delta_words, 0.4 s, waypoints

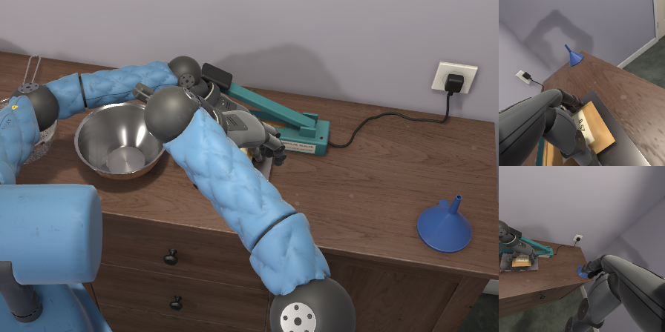R 2 873 655, 0 100 0, 81 0 58, 96, tips 17 -13 122, 29 106 124, 6 107 125, -18 107 121. L 2 1248 975, 1 100 -3, -99 2 16, 96, tips 17 13 122, 29 -106 123, 6 -107 124, -18 -107 121. Camera 1303, 2 80 60, 100 -3 0

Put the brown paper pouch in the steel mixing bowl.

R right 0 tipaway 0 L down 3 near 1 tipleft 1 close 14t500492502i499513501m500513500r500509500
